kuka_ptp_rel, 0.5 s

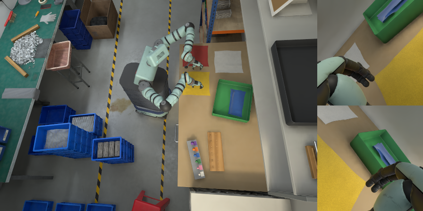R joints 128 65 -86 117 101 -84 99, 554 -81 108, 1 0 -100, 98 19 1, 49, tips 13 9 105, 18 70 106, 3 70 105. L joints 126 63 -80 124 112 -111 136, 518 100 109, 0 0 -100, -98 -19 0, 49, tips 13 -8 105, 18 -70 106, 3 -70 106. Torso joints 93. Base. Camera 624 -836 1592, -22 32 -92, 95 27 -13

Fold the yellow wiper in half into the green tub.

R: PTP_REL {A1 -4.47, A2 -1.16, A3 -1.47, A4 2.11, A5 -7.15, A6 2.12, A7 3.20}
R: GRIP(35.2)
R: SET_thumb({thumb_x 0.0, thumb_y 9.0, thumb_z -0.5})
R: SET_index({index_x -0.3, index_y -4.9, index_z -0.1})
R: SET_middle({middle_x 0.0, middle_y -3.6, middle_z -0.5})
L: PTP_REL {A1 -4.62, A2 -0.97, A3 -2.02, A4 2.49, A5 -6.82, A6 2.03, A7 2.46}
L: GRIP(34.5)
L: SET_thumb({thumb_x 0.4, thumb_y -8.8, thumb_z -0.3})
L: SET_index({index_x -0.7, index_y 6.8, index_z -0.3})
L: SET_middle({middle_x 0.0, middle_y 3.3, middle_z -0.5})
